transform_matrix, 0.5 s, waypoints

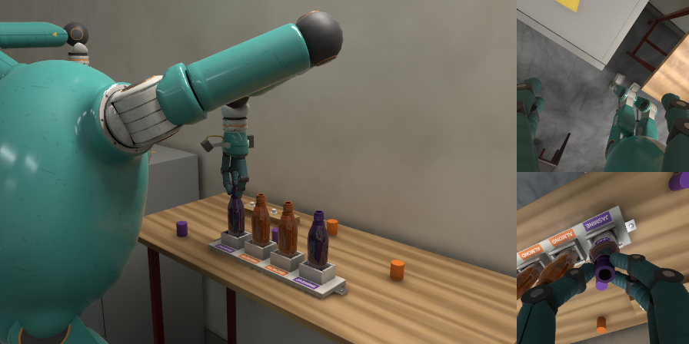R 354 -148 157, 1 0 -100, 35 94 0, 14, tips 0 -16 146, 12 16 147, -12 15 147. L 258 429 296, -1 0 -100, 49 -87 0, 126, tips 0 75 145, 12 -74 147, -12 -74 147. Base. Camera -402 -961 501, 69 67 -26, 70 -72 0
right matrix: -0.937 0.349 0.007 0.354 0.349 0.937 -0.002 -0.148 -0.007 0.001 -1.000 0.157; gripper: 0.014; thumb: 0.000 -0.016 0.146; index: 0.012 0.016 0.147; middle: -0.012 0.015 0.147
left matrix: 0.869 0.494 -0.009 0.258 0.494 -0.869 0.001 0.429 -0.007 -0.005 -1.000 0.296; gripper: 0.126; thumb: 0.000 0.075 0.145; index: 0.012 -0.074 0.147; middle: -0.012 -0.074 0.147
base: 0.000 0.000 0.000

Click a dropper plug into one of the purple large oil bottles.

right matrix: -0.937 0.349 0.007 0.354 0.349 0.937 -0.002 -0.148 -0.007 0.000 -1.000 0.159; gripper: 0.023; thumb: 0.000 -0.020 0.146; index: 0.012 0.020 0.147; middle: -0.012 0.019 0.147
